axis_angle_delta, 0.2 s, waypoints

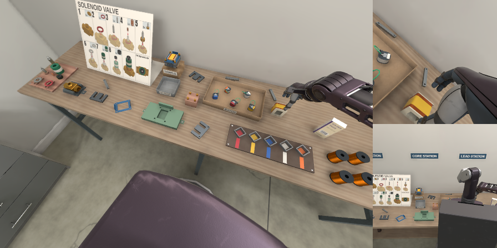R 630 -118 781, 0 0 -100, 98 20 0, 58, tips 13 4 105, 20 74 105, 5 75 105, -9 34 56, -18 32 50. Base. Camera 108 33 1232, 42 26 -87, 53 -85 0

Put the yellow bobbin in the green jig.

position: -0.1 -0.1 -0.4; rotation: -0.19 0.07 -0.98 0.1; gripper: 2.2; thumb: 0.2 3.0 -0.4; index: -0.1 -1.5 -0.1; middle: 0.0 -1.7 -0.3; ring: 0.0 0.0 -0.3; little: 0.1 0.1 -0.3
